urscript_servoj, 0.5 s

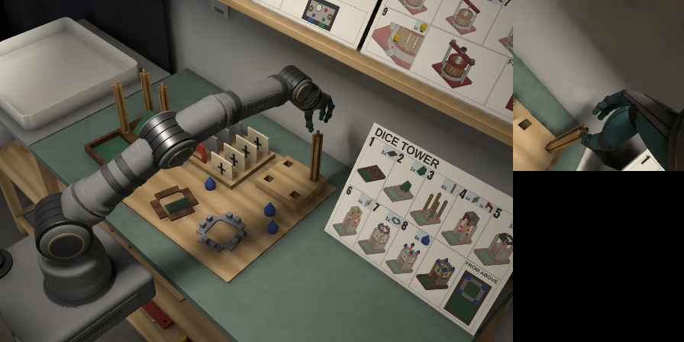R joints 25 52 28 50 -16 41 -9, 700 -87 226, 7 1 -100, 100 6 7, 36, tips 12 14 105, 20 64 106, 5 63 105. Torso joints 579. Base. Camera -201 -800 1119, 51 53 -68, 71 -70 0
servoj([0.4286, 0.9075, 0.4973, 0.8737, -0.2779, 0.7214, -0.1642])
rq_move(140)
set_thumb([0.012, 0.014, 0.105])
set_index([0.020, 0.064, 0.106])
set_middle([0.005, 0.063, 0.105])
set_torso([0.579])
set_base([0.000, 0.000, 0.0000])

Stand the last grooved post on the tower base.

servoj([0.4374, 0.9114, 0.4973, 0.8952, -0.2769, 0.6871, -0.1679])
set_index([0.020, 0.064, 0.105])
